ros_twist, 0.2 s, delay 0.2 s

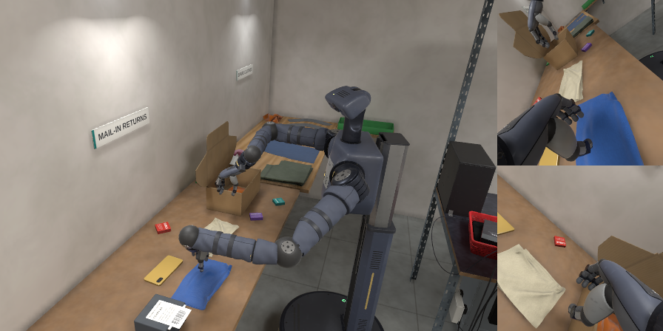R 547 -29 973, 2 0 -100, 99 -13 2, 40, tips 15 19 124, 21 75 125, 4 74 125, -12 75 121, -27 76 110. L 573 329 865, 0 -2 -100, -3 100 -2, 43, tips 15 -18 124, 21 -76 125, 4 -76 126, -13 -76 122, -28 -78 109. Base. Camera 305 1367 1742, 10 -91 -41, -99 -12 3

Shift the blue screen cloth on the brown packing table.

right_twist: {linear: {x: 0.000, y: 0.000, z: 0.000}, angular: {x: 0.00, y: 0.00, z: 0.00}}
right_gripper: {position: 0.040}
right_thumb: {thumb_x: 0.000, thumb_y: 0.000, thumb_z: 0.000}
right_index: {index_x: 0.000, index_y: 0.000, index_z: 0.000}
right_middle: {middle_x: 0.000, middle_y: 0.000, middle_z: 0.000}
right_ring: {ring_x: 0.000, ring_y: 0.000, ring_z: 0.000}
right_little: {little_x: 0.000, little_y: 0.000, little_z: 0.000}
left_twist: {linear: {x: -0.016, y: 0.039, z: -0.044}, angular: {x: 0.02, y: 0.00, z: -0.34}}
left_gripper: {position: 0.044}
left_thumb: {thumb_x: 0.000, thumb_y: 0.000, thumb_z: 0.000}
left_index: {index_x: 0.000, index_y: 0.000, index_z: 0.000}
left_middle: {middle_x: 0.000, middle_y: 0.000, middle_z: 0.000}
left_ring: {ring_x: 0.000, ring_y: 0.000, ring_z: 0.000}
left_little: {little_x: 0.000, little_y: 0.000, little_z: 0.000}
cmd_vel: {linear: {x: 0.000, y: 0.000}, angular: {z: 0.00}}
